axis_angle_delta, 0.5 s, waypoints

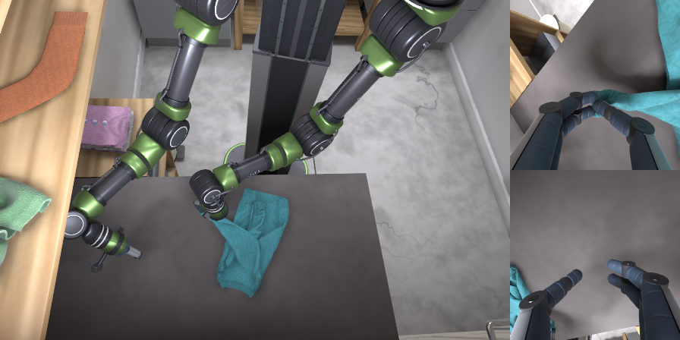R 583 -380 120, 2 11 -99, -15 -98 -11, 36, tips 0 -27 146, 12 26 147, -12 26 147. L 393 -192 80, -20 -35 -92, 46 79 -40, 0, tips 0 6 143, 12 -6 145, -12 -6 145. Base. Camera 734 -39 1186, -42 -1 -91, -17 98 7

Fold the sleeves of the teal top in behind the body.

right position: 0.0 0.0 0.0; gripper: 3.6; thumb: 0.0 0.0 0.0; index: 0.0 0.0 0.0; middle: 0.0 0.0 0.0
left position: 0.3 0.5 0.4; rotation: -0.28 -0.23 0.93 4.5; gripper: 0.0; thumb: 0.0 -0.5 -0.2; index: 0.0 0.5 -0.2; middle: 0.0 0.4 -0.1
